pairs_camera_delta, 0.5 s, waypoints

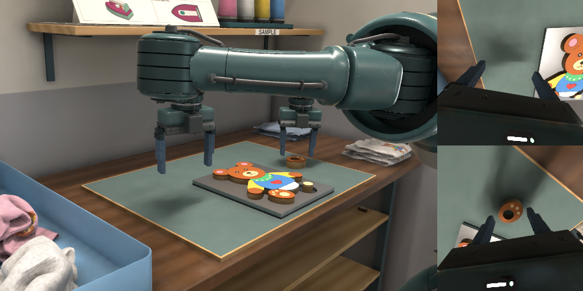R 219 16 1220, -3 96 27, 100 3 1, 69. L -71 39 932, -3 96 28, 85 -12 51, 100. Base. Camera 401, 3 -96 -28

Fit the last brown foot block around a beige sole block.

R: position x=+0 y=+18 z=+4 rotation rx=+0.1 ry=+4.1 rz=+1.1 | L: position x=+0 y=+0 z=+0 | base forward=+0 left=+0 turn_left=+0.0
